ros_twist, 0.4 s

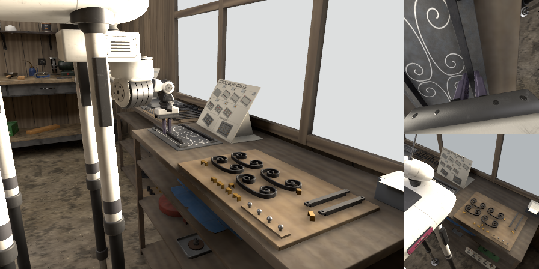R 509 375 37, -1 1 -100, -100 -1 1, 14. Base. Camera -26 -930 434, 47 84 -28, 87 -49 1

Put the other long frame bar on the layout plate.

twist: {linear: {x: 0.009, y: -0.006, z: -0.013}, angular: {x: -0.08, y: 0.00, z: 0.00}}
gripper: {position: 0.000}
cmd_vel: {linear: {x: 0.000, y: 0.000}, angular: {z: 0.000}}
